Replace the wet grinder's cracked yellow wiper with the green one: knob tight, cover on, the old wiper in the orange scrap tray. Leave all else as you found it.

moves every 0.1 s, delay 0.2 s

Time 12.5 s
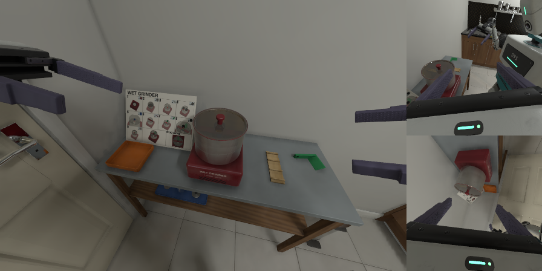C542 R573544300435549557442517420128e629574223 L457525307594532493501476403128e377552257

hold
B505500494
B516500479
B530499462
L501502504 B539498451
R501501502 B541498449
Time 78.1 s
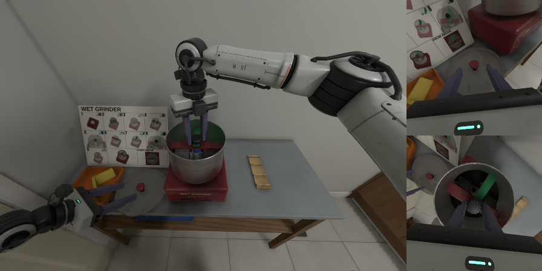C542 R495585341500600500595500532042e564524313 L429629316545563564582500442070e366549218

R500500500500554500500
R500500500499554500500
R500500500500553500500e499494499
R500500500500553500500
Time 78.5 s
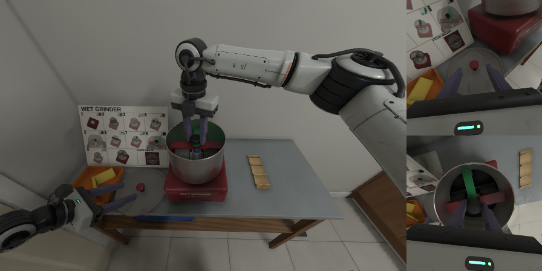C542 R495585341500600500588500452042e564523312 L429629316545563564582500442070e366549218

R500500500499554500500
R500500500499554500500
R500500500499554500500e500493498
R500500500499554501500
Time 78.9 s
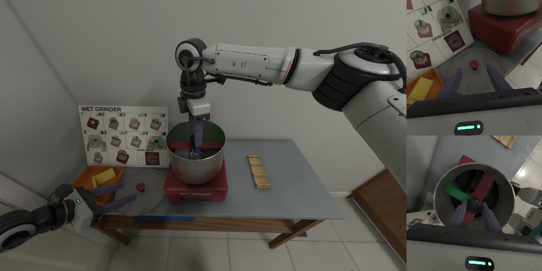C542 R495585341500600500534500406042e564521312 L428629317545563564582500442070e366549218

R500500500499554501500
R500500500499554501500
R500500500499554501500
R500500500499554501500
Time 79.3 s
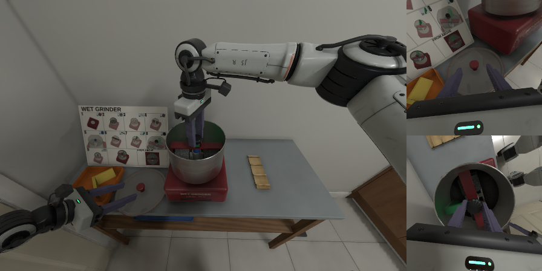C542 R495585341500600501453501412042e564518311 L429629317545562564582500442070e366549218

R500500500500554501500
R500500500500553501500e500491497
R500500500500553501500
R500500500500554501500
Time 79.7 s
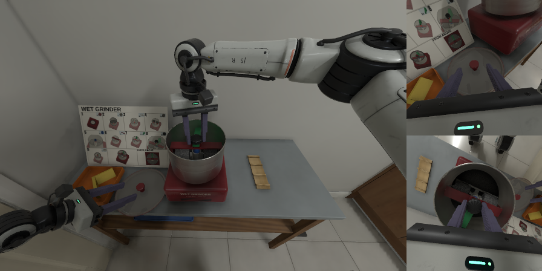C542 R495585341501600500401501485042e563516310 L429630316545563564582500442070e366549218

R500500500500554501500
R500500500500554501500
R500500500500554500500
R500500500501551500512
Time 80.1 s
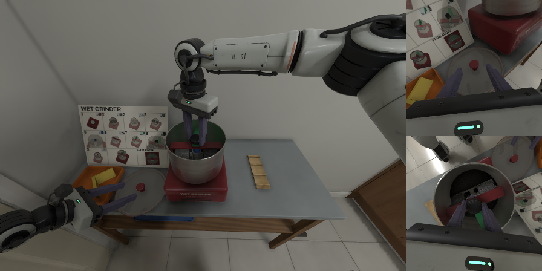C542 R495585340500600500422500563042e563512309 L429629316545563564582500442070e366549218

R500500500501538500500
R500500500500519500500
R500500500501487500500
R500500500501459500500
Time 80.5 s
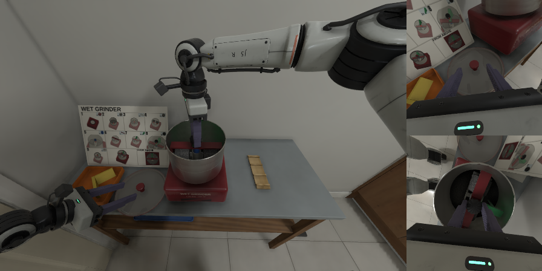C542 R495585340500600500484500599042e562509308 L429629316545563564582500442070e366549218

R500500500500448500500e501505502
R500500501500447500500
R500500500501446500500
R500500500501446500500
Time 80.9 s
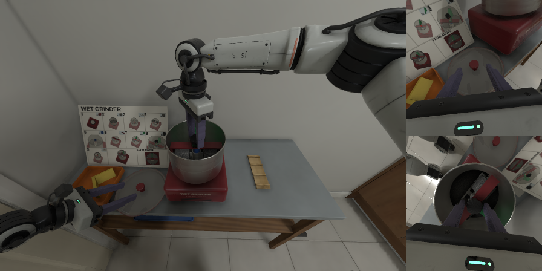C542 R495585340500600500441500581054e563511309 L428629316545563564582500442070e366549218

R500500500500446500500
R500501500500447500500
R500500500500447500500
R500500500500446500500
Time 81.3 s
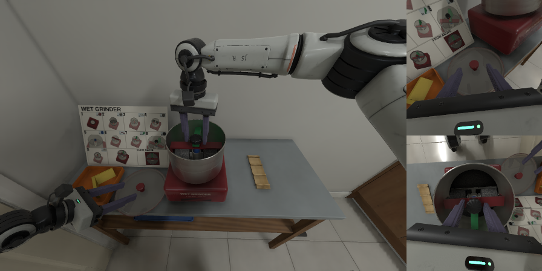C542 R494585340500600500401500511054e563515310 L428629316545563564582500442070e366549218

R500500500501446500500
R500500501501446500500
R500500500500447500500
R500500500500447500500e500502501
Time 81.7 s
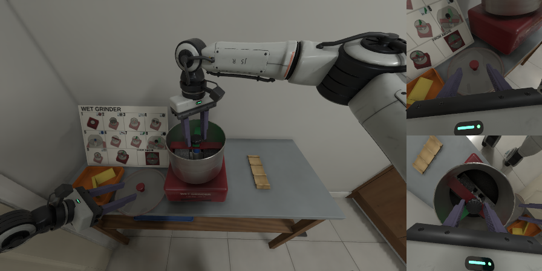C542 R494585340500600500418500442054e564518311 L428629316545563564582500442070e366549218

R500500500500446500500
R500500500500446500500
R500501500500446500500
R500500500500447500500
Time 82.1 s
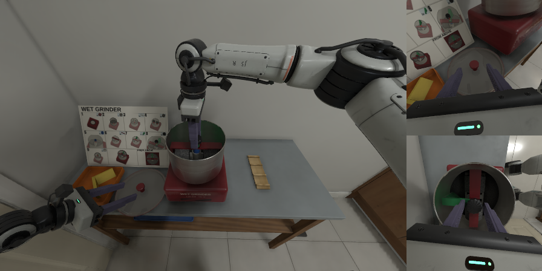C542 R495585341500600500498500400054e564520312 L428630317545562564582500442070e366549218

R500500499500447500500
R500500500501446500500
R500500500501446500500
R500500500500446499500
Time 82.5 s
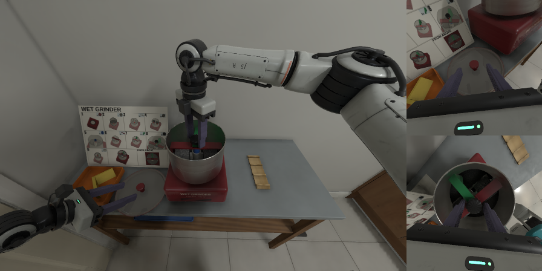C542 R495585340499600500572500431054e564523312 L429630316545563564582500442070e366549218

R500500500500446499500
R500500500500447500500
R500500500500447500500
R500500500500449500478e499500500
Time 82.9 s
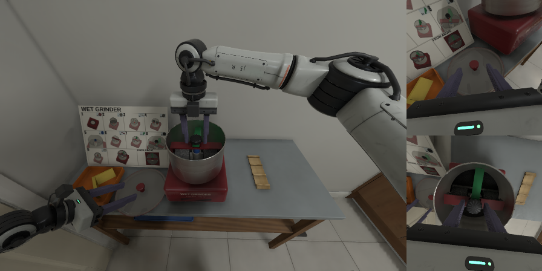C542 R495585341500600500600500507054e564525313 L429630316545563564582500442070e366549218

R500500500500462500500
R500500500501477500500
R500500500501489500500
R500500500500497500500
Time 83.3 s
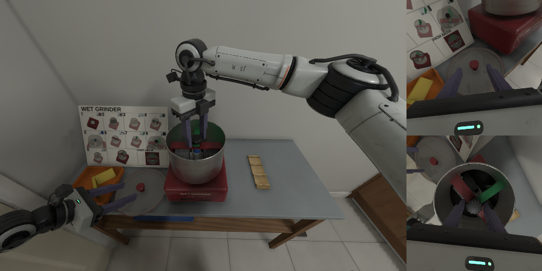C542 R495585340500600500570501571054e564526313 L429630316545563564582500442070e366549218

hold
hold
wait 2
R500500500500523500500
R500500500500546500500
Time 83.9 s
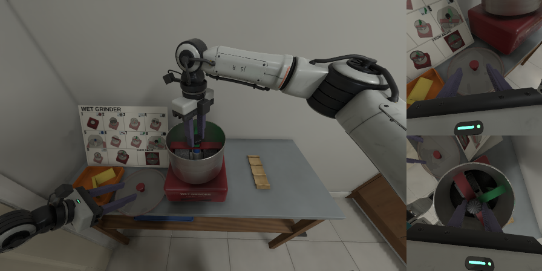C542 R495585341500600500563500578042e564526313 L428629316545563564582500442070e366549218

R500500500499553500500
R500500500499554500500
R500500500500554500500
R500500500500554500500
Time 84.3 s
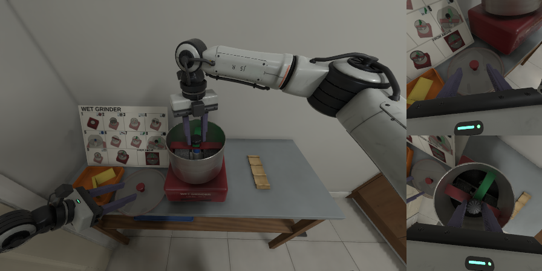C542 R495585341500600500597500523042e564525313 L428629316545563564582500442070e366549218

R500500500500554500500e499494499
R500500500500554501500
R500500500500554501500
R500500500500554501500
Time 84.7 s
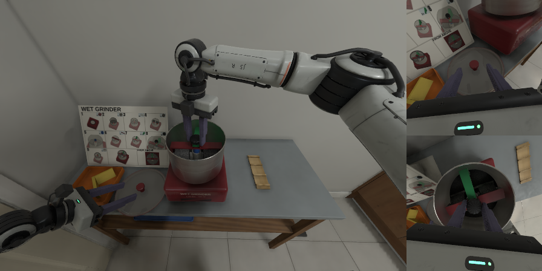C542 R495585341500600500582500443042e564523312 L429629316545563564582500442070e366549218

R500500500500553501500
R500500500500553501500e502492498
R500500500500554501500
R500500500500554500500
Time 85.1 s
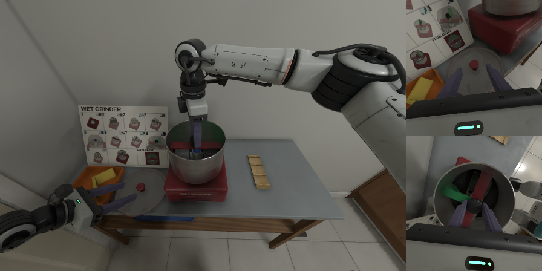C542 R495585341500600500524500403042e564522312 L429629316545563564582500442070e366549218

R500500500500554500500
R500500500500554500500
R500500500500554500500
R500500500500554500500
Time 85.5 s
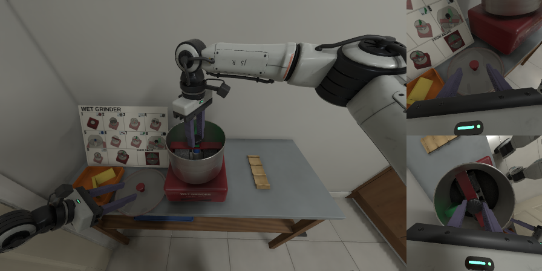C542 R495585341500600500436500423042e564519311 L428629316545563564582500442070e366549218

R500500500500553500500
R500500500500553500500
R500500500500554501500e499492498
R500500500500554501500
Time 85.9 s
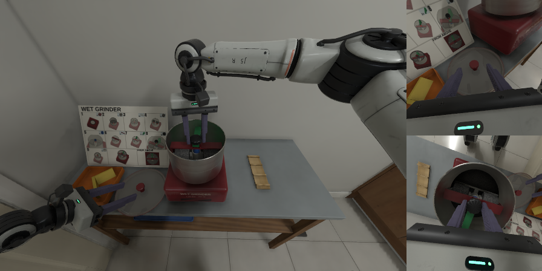C542 R495585341500600500400500495042e563516311 L428629316545563564582500442070e366549218

R500500500500554501500
R500500500500554501500
R500500500500554501500
R500500500500551501511e498489496
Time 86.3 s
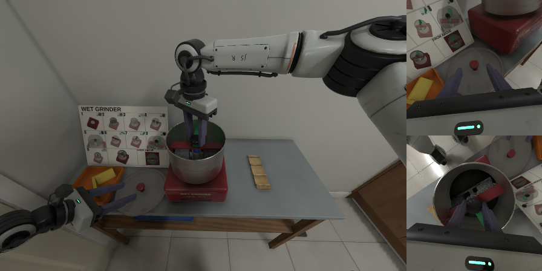C542 R495585341500600500429500571042e563513309 L429629316545563564582500442070e366549218

R500500500500538501500
R500500500500519500500
R500500500500488500500
R500500500500461501500
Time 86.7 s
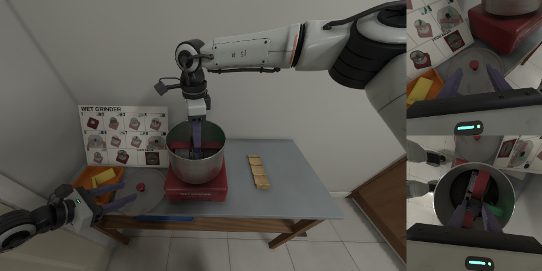C542 R495585341500600500484500599042e562509308 L429629316545563564582500442070e366549218

R500501500500450500500
R500500500501448500500
R499500500501447500500
R500500500500447500500
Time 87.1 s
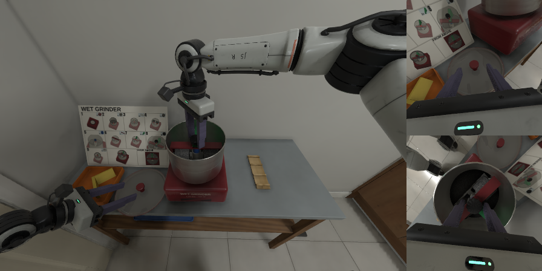C542 R495586340500600500435500576053e562512309 L428629316545563564582500442070e366549218

R500500500500448500500
R500500501500448500500
R500500500500448500500
R500500500500448500500
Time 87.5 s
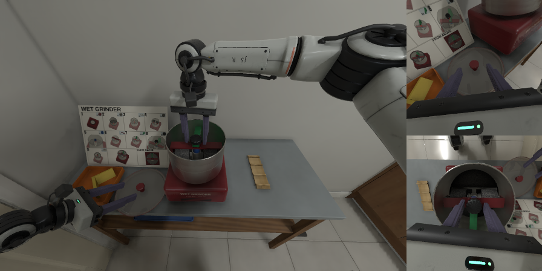C542 R495585340500600500400500505053e563515310 L428629316545563564582500442070e366549218

R500500500500448500500
R500500500500448500500e502502500
R500500500500448500500
R500500500501448500500
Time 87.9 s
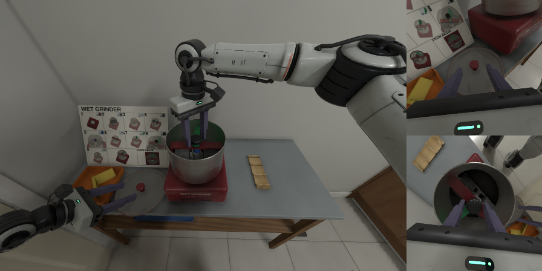C542 R494586340500600500427500432053e563519311 L428629316545563564582500442070e366549218

R500500500500448500500
R500500500500448500500
R500501500500448500500
R500500500500448500500
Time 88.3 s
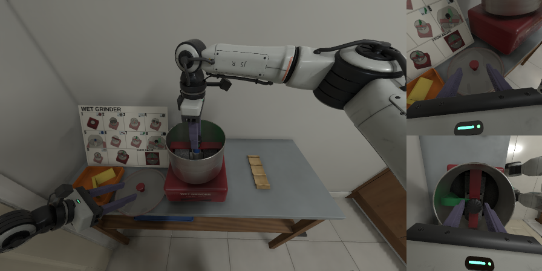C542 R495585341500600500489500401053e564520312 L428629316545563564582500442070e366549218

R500500500500448500500
R500500500500448500500
R500500500500448500500
R500500500500451500478
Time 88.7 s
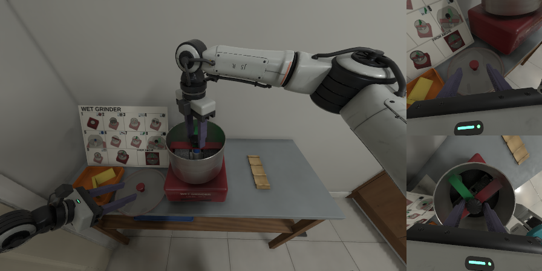C542 R495586341500600500571500430053e564523312 L429629316545563564582500442070e366549218

R500500500500463500500
R500500500500478500500
R500500500500490500500
R500500500500500500500
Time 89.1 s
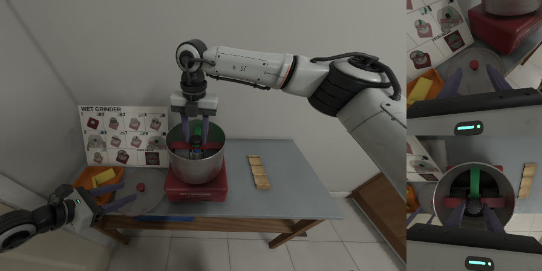C542 R495586340499600500599501487043e564525313 L429629316545563564582500442070e366549218

R500500500500520500500e499493499
R500500500500539500500
R500500500500547500500
R500500500500547500500
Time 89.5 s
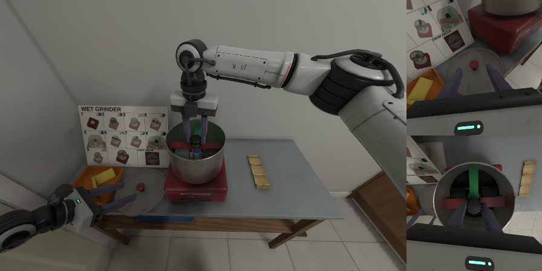C542 R495585341499600500598501479042e564524312 L428629316545563564582500442070e366549218

R500500500500547500500
R500500500500548500500
R500500500499548500500
R500500500499547500500
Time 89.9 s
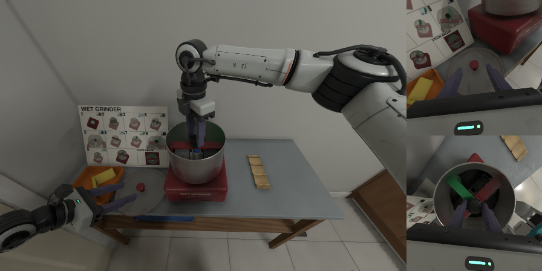C542 R495585341500600500551501414042e564522312 L429629316545563564582500442070e366549218

R500500500499547500500
R500500500499548500500
R500500500499548500500
R500500500499544500500
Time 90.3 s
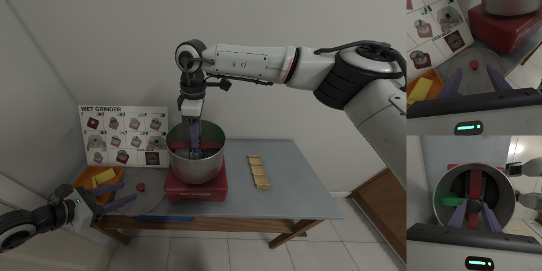C542 R495586341500600501481501402042e564521312 L428629316545563564582500442070e366549218

R500500500499527501500
R500500500499509501500
hold
hold
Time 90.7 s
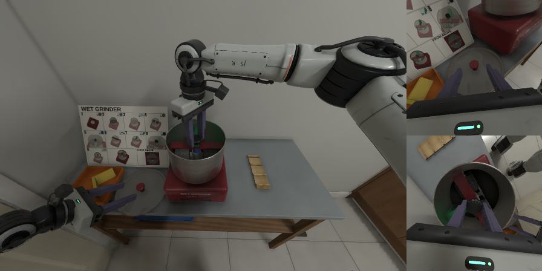C542 R495586341500600501436501424042e564519311 L428629316545563564582500442070e366549218

R500500500499512501500
R500500500499525501500
R500500500499529501500e501493498
R500500500499529501500
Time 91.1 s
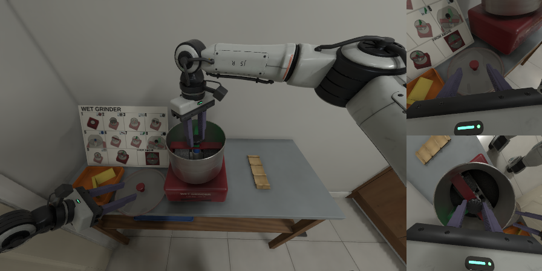C542 R495586341500600501425501434042e564519311 L429629316545563564582500442070e366549218

R500500500500529501500
R500500500500529501500
R500500500500529501500
R500500500500529501500
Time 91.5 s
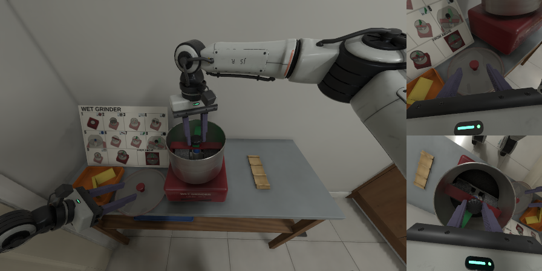C542 R495586341501600500404501473042e563516311 L429629316545563564582500442070e366549218

R500500500500529501500
R500500500500527501500
R500500500500517501500
R500500500500507501500
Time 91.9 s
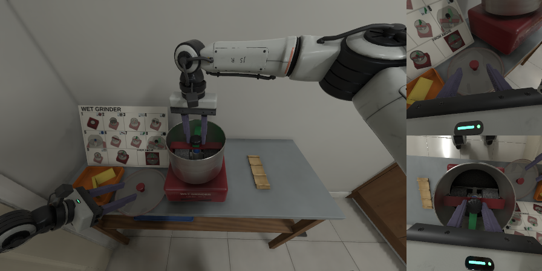C542 R495586341501600500401501510042e563515310 L429629316545563564582500442070e366549218

hold
hold
R500500500500502501519 L509513513
L518524525e507528530
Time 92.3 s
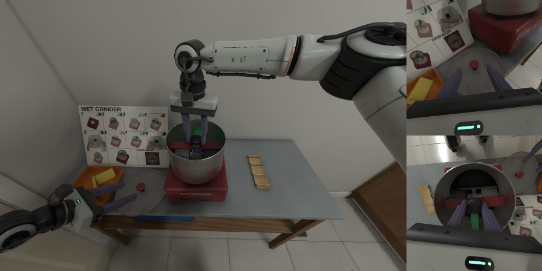C542 R495586341501600500403501524042e563515310 L429629316545563564582500442070e366549218

L518524525499499500500
L513517519
L507510509
hold
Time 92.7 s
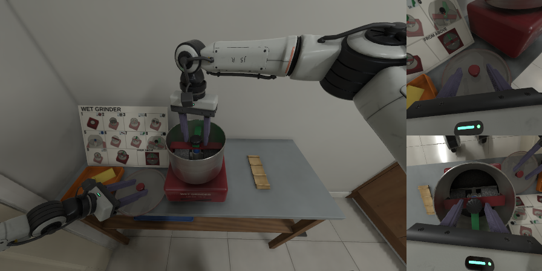C542 R495586341500600500403500525061e563515310 L435638325545563564582500443070e368558227

L499500500
L499500500500500500460
L500500500500500500460
L500500500500500500460
L500500500500500500460
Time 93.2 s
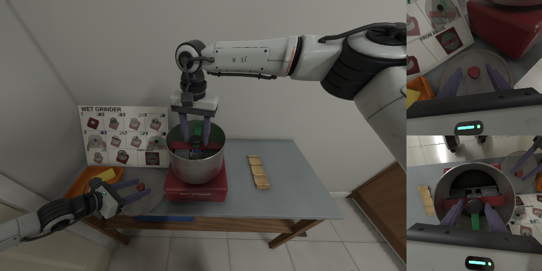C542 R495586341500600500403500525061e563515310 L436640327544563564582500443070e369561229

L500500500500500500478
hold
hold
hold
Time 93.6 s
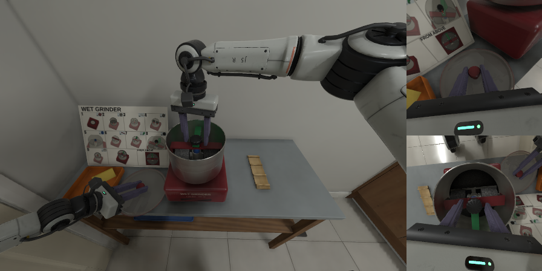C542 R495586341500600500403500525061e563515310 L436640327544563564582500443033e369561229

R500497500
R500484500
R502470500501500500500
R514468503505499501500
R528473506510498502508 L500498500
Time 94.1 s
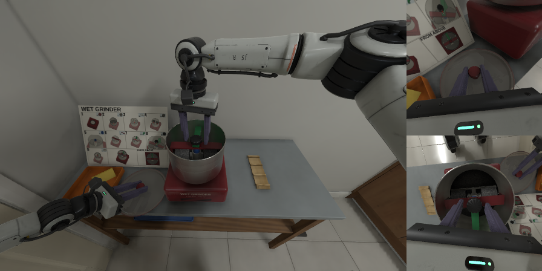C542 R495583341500600500403500525061e563514310 L436640327544563564582500443033e369561229

R540481509513496503500 L500490500
R547488509515495504500 L500477501
R550491509517496504500 L498462502
R550491508517496503500 L496451503501499500500
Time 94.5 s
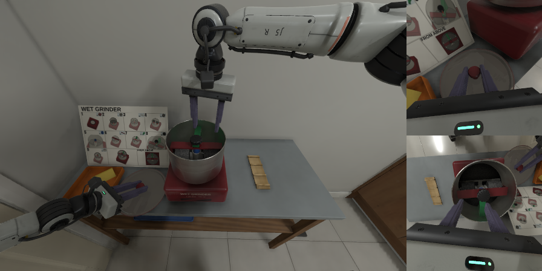C542 R506571343497599514403494521061e578507305 L436638327544563564582500443033e369560229

R548491507516496503500 L494448504
R547492506516496503500e554514465 L493448505500498500500
R545493505517496503500e551520461 L495447506500498500500
R544493504517496503500e547527458 L496447506501498500500
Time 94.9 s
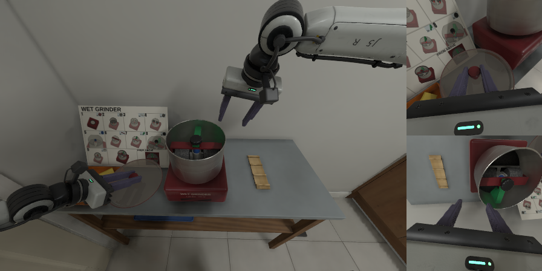C542 R528567347489592539402483512069e605510294 L434619328543563564583500444033e366551225

R542492504517496502500e542532456 L498448507501497500500
R537492503516496502500e534531456 L502448507500497499500
R522496501509498501500 L506448507500498499500
R507499501 L511449507500498500500
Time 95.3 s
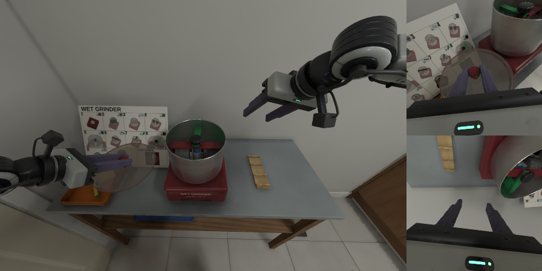C542 R547563349481577561403476499069e627521275 L432595331541563566585500447033e365545222

R500500501500500500500 L518453508500497500500e502493524
L526457508501497500500
L535463508501497500500
L542471508501497500500
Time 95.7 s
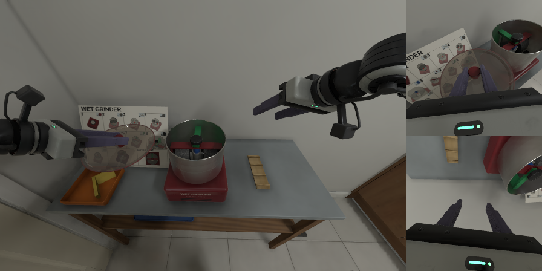C542 R553562350479572566403475495069e632527268 L436575333539564567587500450033e366542230

L547481508501497500500
L550488508500498499500e524493551
L551495508500498499500e528493548
L551500508501498500500e534494547
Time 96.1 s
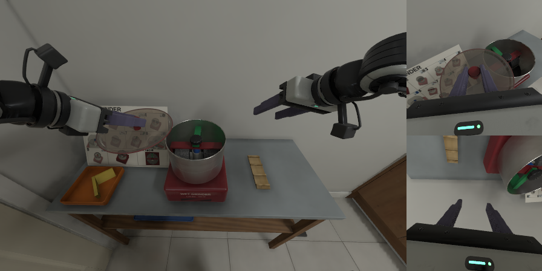C542 R553562349479572566403475495069e632527268 L455560337534563569589501455033e372539250

L551504508501497500500e537495544
L551507507500497499500
R500500500 L548512506500498499500
L542516506500498500500
